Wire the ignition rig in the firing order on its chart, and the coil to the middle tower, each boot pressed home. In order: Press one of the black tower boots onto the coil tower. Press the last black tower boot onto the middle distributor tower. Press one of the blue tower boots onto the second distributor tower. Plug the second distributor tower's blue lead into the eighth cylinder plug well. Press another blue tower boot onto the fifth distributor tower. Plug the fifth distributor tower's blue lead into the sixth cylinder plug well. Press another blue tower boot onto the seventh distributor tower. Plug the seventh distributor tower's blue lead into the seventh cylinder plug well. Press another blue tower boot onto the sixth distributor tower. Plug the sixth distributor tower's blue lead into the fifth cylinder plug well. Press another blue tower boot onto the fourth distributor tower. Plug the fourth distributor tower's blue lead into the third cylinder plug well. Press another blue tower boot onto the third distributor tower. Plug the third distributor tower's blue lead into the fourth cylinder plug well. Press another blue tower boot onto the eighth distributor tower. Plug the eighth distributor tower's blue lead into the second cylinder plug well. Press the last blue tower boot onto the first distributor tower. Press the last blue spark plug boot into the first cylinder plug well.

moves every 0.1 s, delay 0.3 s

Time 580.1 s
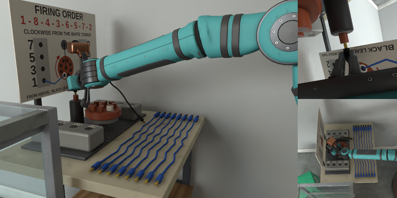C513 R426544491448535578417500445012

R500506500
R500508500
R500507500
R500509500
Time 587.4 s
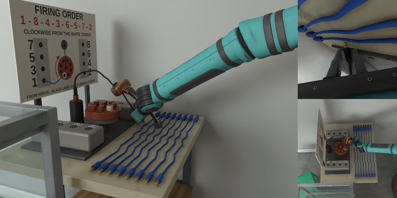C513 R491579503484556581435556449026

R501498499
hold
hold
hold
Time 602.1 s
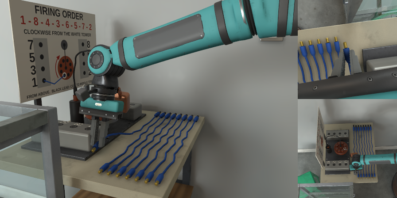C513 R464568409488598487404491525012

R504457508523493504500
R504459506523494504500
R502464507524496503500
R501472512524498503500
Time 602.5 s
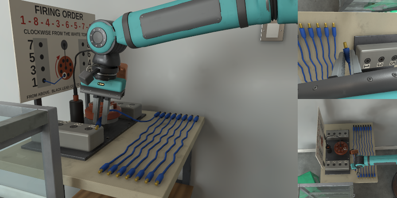C513 R465552414485598511402484512012

R497486523524498502500
R495499535523497501500
R492508543523495499500
R491511547523494499500
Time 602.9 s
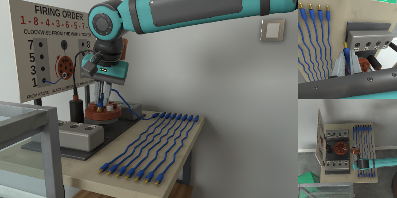C513 R466540417480591537402478501012

R491512549523492499500
R492511550522491499500
R493509550522489499500
R492506549521488499500
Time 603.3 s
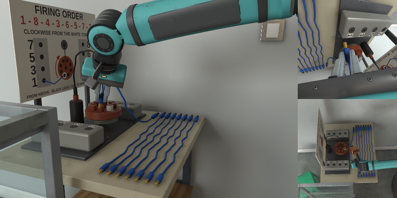C513 R463541430478578559403480490012

R492504548520486499500
R491502547519485500500
R492500545518484500500
R492499541516484501500
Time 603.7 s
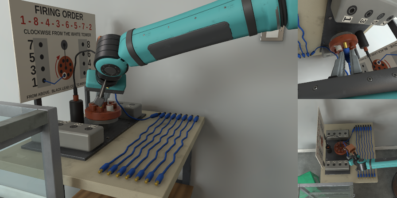C513 R460545448471561574404487474012

R494500534514486501500
R495502525511489501500
R497504515507493501500
R498503508505496501500
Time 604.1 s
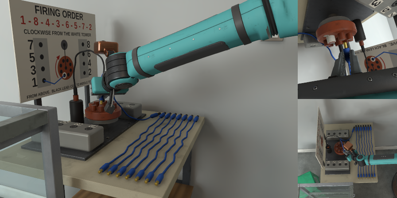C513 R457545463458545578411495455012

hold
hold
hold
hold
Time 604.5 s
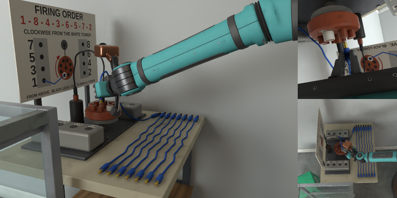C513 R455547470449537578416499445012

R501499499
R501500498
R502502498
R501503498
R501504499
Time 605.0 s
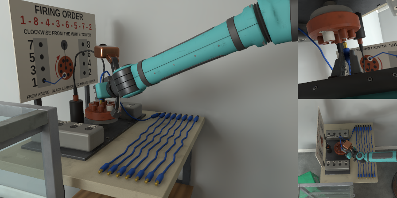C513 R455547471448536578417500445012

R501505499
R501504499
R500502500
R499501499500500499500
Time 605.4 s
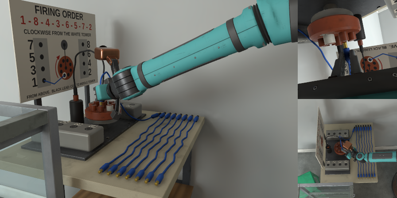C513 R455549470448536578417500445012

R500501498
R502501498
R503501499
R503502500
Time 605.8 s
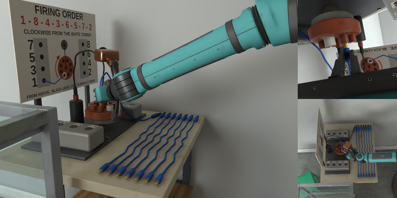C513 R455550470449536578417500445012

R502504500
R501505499
R501507499
R501507499
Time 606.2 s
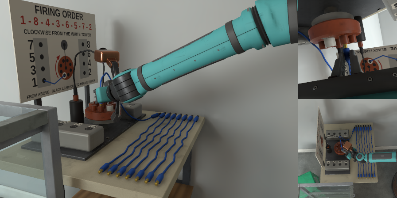C513 R455551470448535578417500445012

R501508499
R501510499
R501511500
R501513500
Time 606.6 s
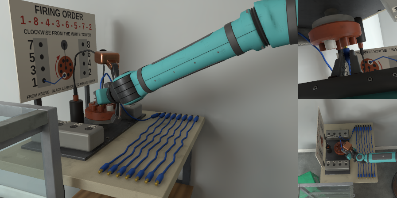C513 R455552470448535578417500445012

R501512500
R501514500
R501499500499500500500
R501499500498500499500
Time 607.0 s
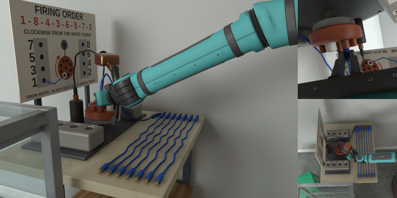C513 R455553470448534578417500445012

hold
hold
hold
hold
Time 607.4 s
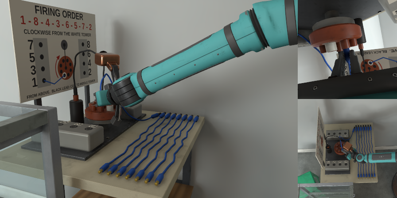C513 R455553470448535578417500445012

R501497499
R501496500499500499500
hold
R501495499500500500500
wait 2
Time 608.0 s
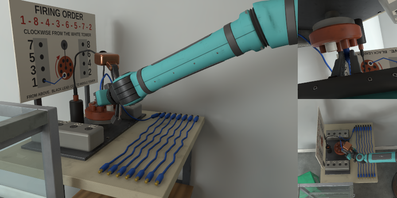C513 R455553470449536578417500445012

hold
R501498499500500500500
hold
hold
hold
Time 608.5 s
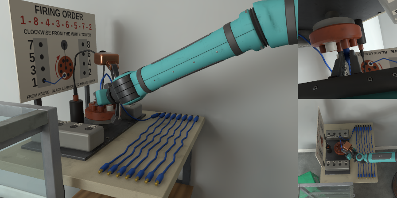C513 R455553470449537577417500445012

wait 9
R501498499500500500510
R501498499500500500506
hold
hold
R502498497
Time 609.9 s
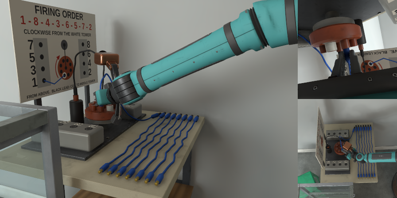C513 R455553470449537577417500445016

R506495492501498498500
R509493485501497496500
R511492479501496493500
R512494475500496491500
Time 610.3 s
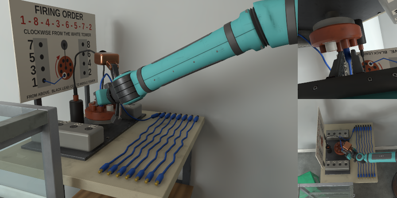C513 R455553470449537577417500445018

R511495473500497488500
R512494473500498486500
R514492473500498484500
R518488476499498483503
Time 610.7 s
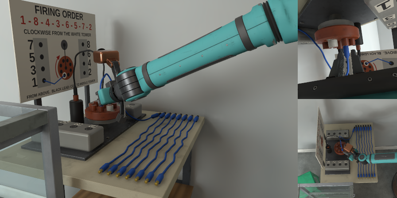C513 R458551463448541575420508441018

R524482480499498483500
R529475485500498482500
R535471490501497482500
R539467495501496481500
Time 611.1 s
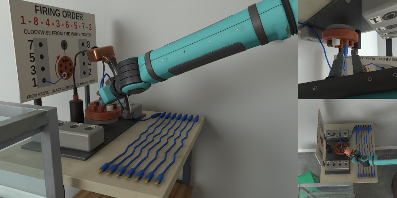C513 R463548455455550574424522439021

R542467500501495481500
R543467506500494481500
R543470512499493481500
R542475518498493480500
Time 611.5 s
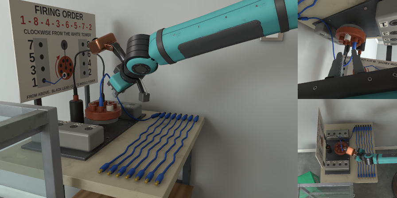C513 R475539452464558573433539437021

R540482526497493480500
R535491533496492480500
R529501540494491481500
R522510544492490481500
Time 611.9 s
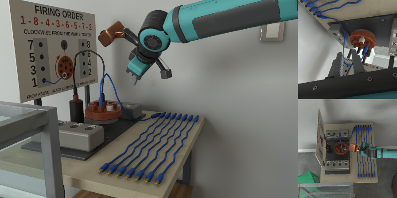C513 R490529456473566570449551431021

R516516545490489482500
R511521545489488482500
R508523543489486483500
R506524542489485484500
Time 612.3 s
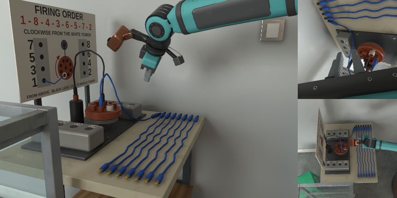C513 R499531470482577561470555422021

R505525540490484485500
R504525538490484486500
R504524536491483486500
R503523535491483486500
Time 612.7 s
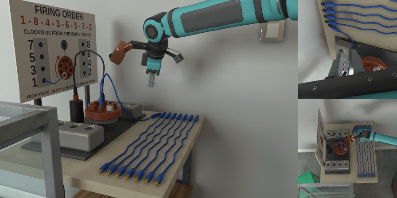C513 R502539485490587548494548412021

R503522534492482486500
R503522532493481487500
R504521531494480488500
R504520529495480488500
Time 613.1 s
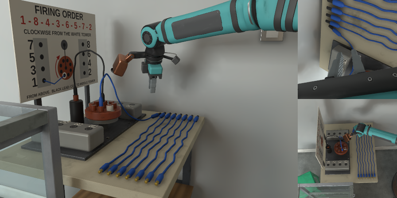C513 R503548498496593536520536409021

R503520528496480488500
R503521526496480489500
R503522524497479489500
R502521521497480490500
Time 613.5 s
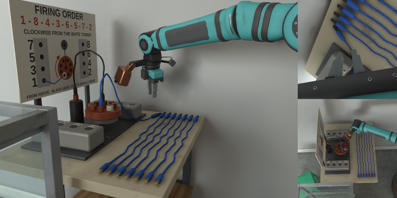C513 R504556509503596529546525415021

R502521517499483491500
R501518513499487492500
R502513507500491494500
R501508503
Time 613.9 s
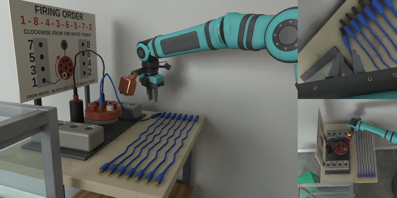C513 R504564517508596526568514428021

hold
hold
hold
hold
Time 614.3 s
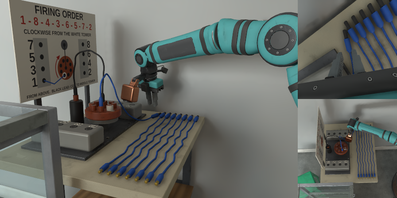C513 R504569520512596527576509436021

R502506502500499500500
R504513505
R505523508500498500500
R506527509499498501500
R504527506499498501500
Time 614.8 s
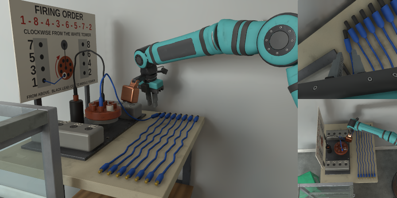C513 R504570521512596527576509436021

R502522504
R500514501
R500508500
hold
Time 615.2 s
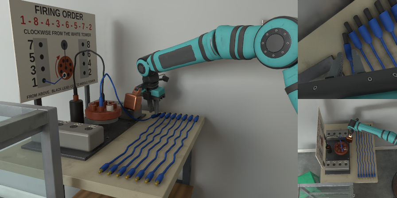C513 R506580524511596526578508438021

hold
hold
R501499499501500500478
hold
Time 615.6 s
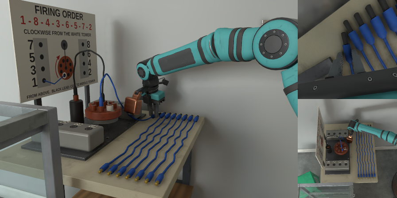C513 R506583524511596526578508438022

hold
hold
hold
hold
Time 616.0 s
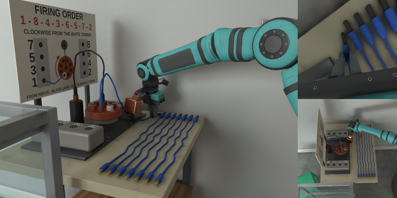C513 R506583524511596527578509438010

R500489499500500501500
R500479499499501503500
R499464498499504508500
R497454497498506512500
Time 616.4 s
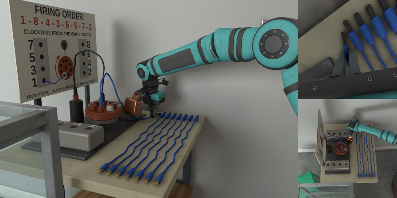C513 R506583524511596527578509438010

R492446496497507516500
R487444495496507519500
R481448495496507521500
R476453495495507522500
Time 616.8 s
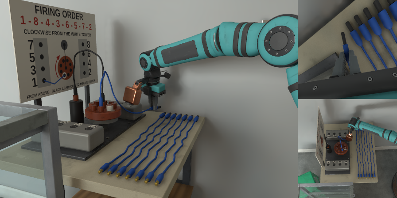C513 R505571524503597525574515434010

R472458496495507522500
R470462497495507522500
R468465497495507522500
R467466498495507522500
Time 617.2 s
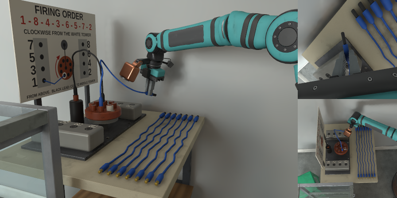C513 R498554522482596520562528427010

R466468499495508522500
R466469499495508522500
R466470500495508522500
R466470500495508522500
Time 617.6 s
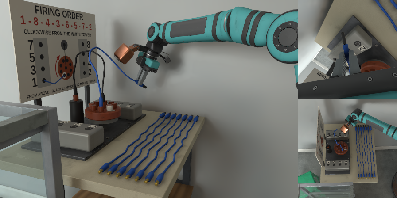C513 R486543522459590517547537420010

R466471501495508522500
R466472501495508522500
R467473502496508522500
R468474503496509522500
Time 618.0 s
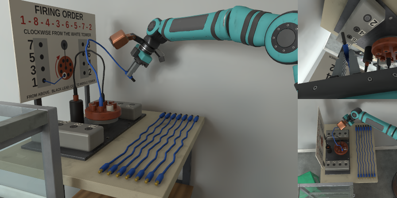C513 R474533522440578517529541413010

R469476503496509522500
R470478504496508522500
R473480505496508522500
R477483507496507522500
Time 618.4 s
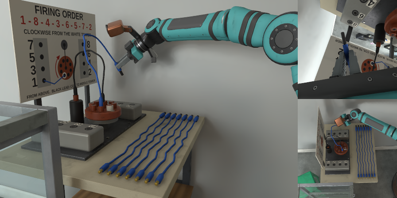C513 R463524523423561520509541409010

R484490508496508522500
R490499510496508521500
R495510511496510519500
R498518511496512516500
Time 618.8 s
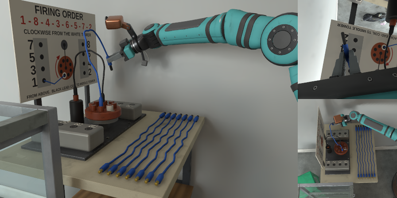C513 R453518525412541524491536407010

R498528509494515513500
R496535507492517510500
R491541505490519507500
R486543503489520505500
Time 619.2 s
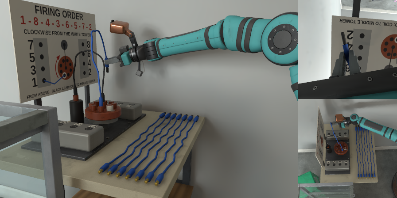C513 R451521529409523534473527408010

R481545501487520502500
R480544500487518501500
R482538500488515501500
R486529500491511501500
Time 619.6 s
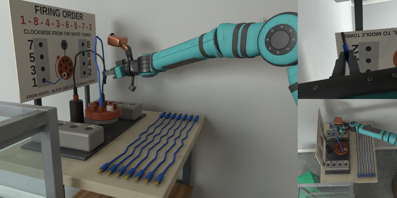C513 R447536531416520550451513414010

R489521500495507500500
R493514501497504500500
R496507500
R499502499
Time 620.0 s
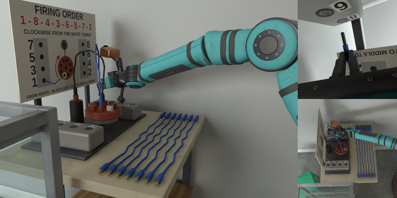C513 R441549532425527561437501422010

hold
hold
hold
R500498499500500499500
